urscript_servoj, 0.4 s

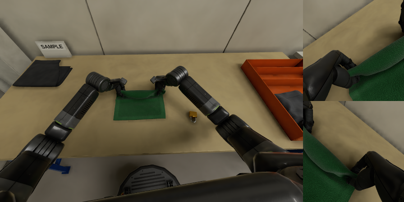R joints 39 23 -38 89 33 -69 29, 557 -114 22, -5 17 -98, 98 18 -2, 9, tips 16 28 125, 18 52 126, 5 51 127, -13 49 122, -27 49 109. L joints 42 21 -42 85 33 -68 31, 566 91 22, -6 -17 -98, -98 18 3, 6, tips 16 -32 125, 23 -54 126, 5 -52 127, -13 -48 122, -28 -87 110. Torso joints 304. Base. Head -8 52. Camera 82 -11 586, 58 -9 -81, -14 -99 0
servoj([0.6818, 0.4087, -0.6682, 1.5452, 0.5751, -1.1973, 0.5066]) # right
rq_move(232) # right
set_thumb([0.016, 0.028, 0.125]) # right
set_index([0.018, 0.052, 0.126]) # right
set_middle([0.005, 0.051, 0.127]) # right
set_ring([-0.013, 0.049, 0.122]) # right
set_little([-0.027, 0.049, 0.109]) # right
servoj([0.7380, 0.3710, -0.7352, 1.4857, 0.5716, -1.1798, 0.5458]) # left
rq_move(238) # left
set_thumb([0.016, -0.032, 0.125]) # left
set_index([0.023, -0.054, 0.126]) # left
set_middle([0.005, -0.052, 0.127]) # left
set_ring([-0.013, -0.048, 0.122]) # left
set_little([-0.028, -0.087, 0.110]) # left
set_torso([0.304])
set_base([0.000, 0.000, 0.0000])
set_head([-0.1400, 0.9089])

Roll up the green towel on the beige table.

servoj([0.6926, 0.4093, -0.6668, 1.5260, 0.5815, -1.1972, 0.4917]) # right
rq_move(255) # right
set_thumb([0.017, 0.057, 0.116]) # right
set_index([0.020, 0.037, 0.121]) # right
set_middle([0.005, 0.041, 0.122]) # right
set_ring([-0.012, 0.048, 0.122]) # right
set_little([-0.027, 0.050, 0.109]) # right
servoj([0.7450, 0.3732, -0.7313, 1.4698, 0.5784, -1.1766, 0.5332]) # left
rq_move(255) # left
set_thumb([0.017, -0.058, 0.116]) # left
set_index([0.020, -0.040, 0.120]) # left
set_middle([0.005, -0.043, 0.122]) # left
set_ring([-0.012, -0.048, 0.122]) # left
set_little([-0.028, -0.089, 0.110]) # left
set_base([0.000, 0.000, -0.0002])
